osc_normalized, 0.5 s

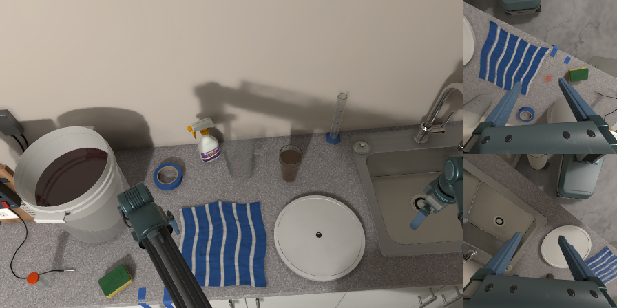R 443 -460 1188, 0 0 -100, 0 100 0, 80. L 794 169 1188, 0 0 -100, 0 100 0, 80. Camera 329 138 2149, 51 -24 -83, -53 -84 -9

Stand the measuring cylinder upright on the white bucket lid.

[0.128, -0.028, 0.004, 0.003, -0.066, -0.051, -1.00, 0.005, -0.135, 0.002, -0.001, -0.079, -0.042, -1.00]
